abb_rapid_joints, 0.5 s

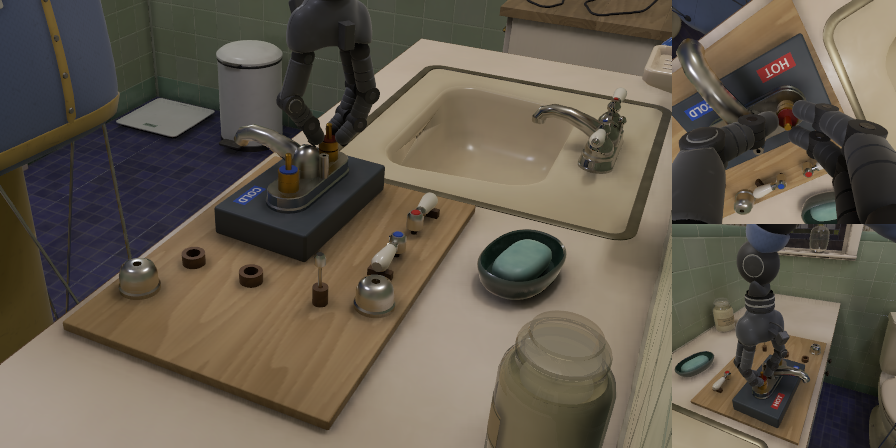R joints 117 8 -103 116 -70 20 137, 570 136 117, 0 0 -100, 49 87 0, 12, tips 0 -17 176, 15 18 179, -15 16 178. Torso joints 539. Camera 1051 -683 543, -42 74 -52, 86 51 3
MoveAbsJ [117.5,8.4,-103.4,115.6,-69.7,20.4,137.0], vmax, fine, tool0;
g_MoveTo 11.9;
Set_thumb [0.0,-17.3,176.1];
Set_index [15.2,18.3,178.7];
Set_middle [-15.2,15.8,177.8];
Set_torso [538.6];

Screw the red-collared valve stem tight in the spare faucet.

MoveAbsJ [120.6,8.0,-106.5,115.7,-65.6,21.9,91.1], vmax, fine, tool0;
g_MoveTo 14.8;
Set_thumb [0.0,-19.2,176.7];
Set_index [15.2,18.5,177.8];
Set_middle [-15.2,17.0,178.0];
